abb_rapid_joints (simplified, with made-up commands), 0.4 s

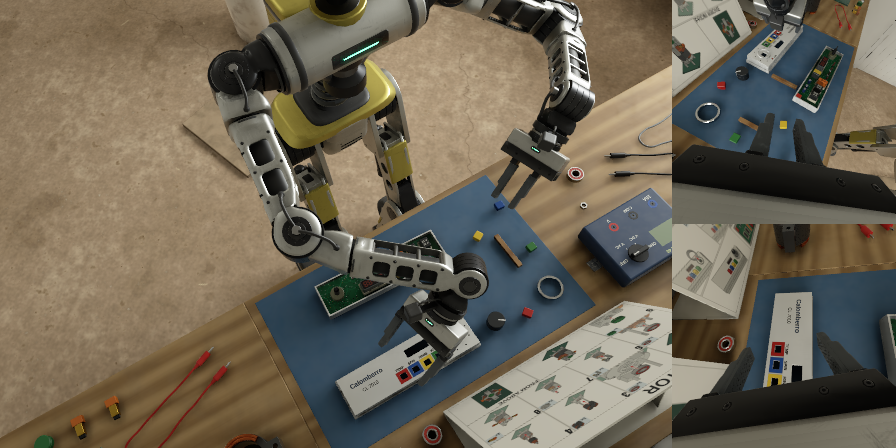R joints 73 12 -84 61 -143 110 122, 564 -201 917, 15 -69 -71, -98 -21 0, 88. L joints 30 53 -30 118 -91 66 -32, 419 126 982, 22 -73 -65, -96 -28 0, 27. Torso joints 435. Base. Camera 767 -363 1958, -43 17 -89, 51 86 -9
T_ROB_R: MoveAbsJ [72.6,11.7,-84.0,61.2,-142.6,110.3,122.3], v10, fine, tool0;
T_ROB_R: g_MoveTo 88.1;
T_ROB_L: MoveAbsJ [30.1,52.5,-30.4,117.8,-91.4,65.7,-32.4], v10, fine, tool0;
T_ROB_L: g_MoveTo 27.4;
Set_torso [434.9];
Set_base [0.0,0.0,0.0];

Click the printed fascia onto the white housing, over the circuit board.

T_ROB_R: MoveAbsJ [75.3,3.1,-89.4,41.8,-132.8,108.2,129.5], v200, fine, tool0;
T_ROB_L: MoveAbsJ [23.4,60.7,-23.4,115.1,-83.2,63.4,-40.1], v200, fine, tool0;
Set_torso [436.2];
Set_base [-0.1,0.0,0.0];
